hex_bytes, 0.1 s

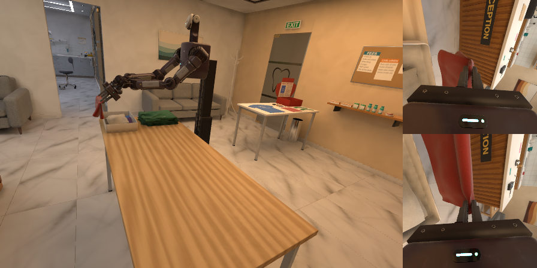R -802 376 1605, -66 64 -39, -56 -77 -32, 7. L -703 375 1432, -67 64 -38, -56 -77 -31, 8. Base. Camera 1423, 4 36 93, 99 -11 0

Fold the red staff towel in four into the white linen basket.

800800800800800800FF8800800800800800800FF8800800800
